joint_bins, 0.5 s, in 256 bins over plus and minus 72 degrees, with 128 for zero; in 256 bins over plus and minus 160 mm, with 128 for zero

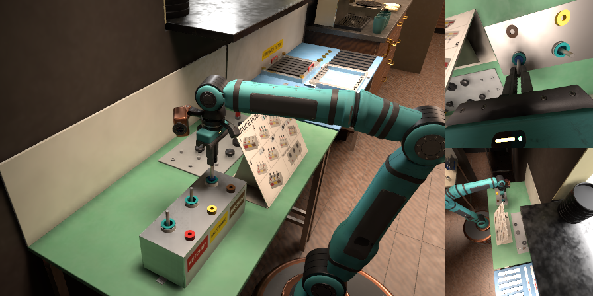R joints -13 -18 111 0 88 12, 456 92 1016, 0 0 -100, -2 100 0, 9. Base. Camera -27 892 1666, 41 -73 -54, -86 -51 3

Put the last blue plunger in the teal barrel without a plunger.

128 128 134 128 122 128 0 128 128 128
